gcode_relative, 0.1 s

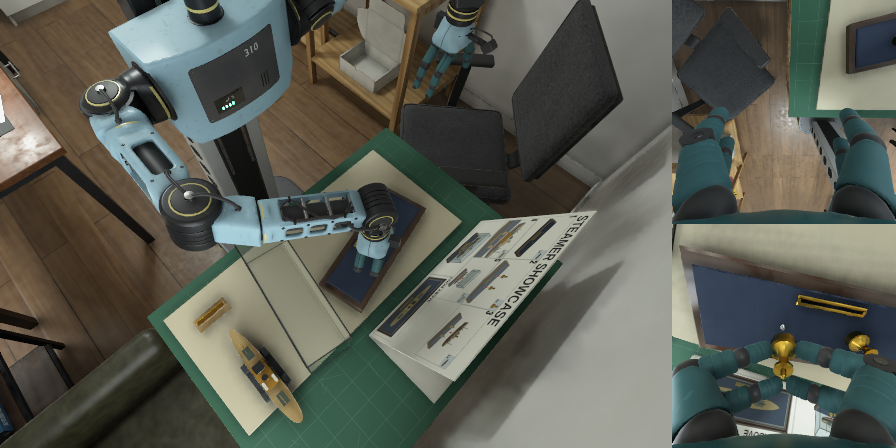R 539 0 889, 8 4 -100, -42 91 0, 18, tips 19 -17 109, 19 17 109, -19 9 104, -19 -9 105. L 378 366 1084, 0 0 -100, 0 -100 0, 112, tips 19 66 131, 19 -66 131, -19 -66 131, -19 66 131. Base. Camera 702 -278 1687, -32 30 -90, 69 72 0

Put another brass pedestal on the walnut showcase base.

T1 G91 G1 X0.0 Y0.0 Z0.0 A0.0 B0.0 C0.0 S2.4
T1 M100 (thumb) 0.0 -1.1 0.8
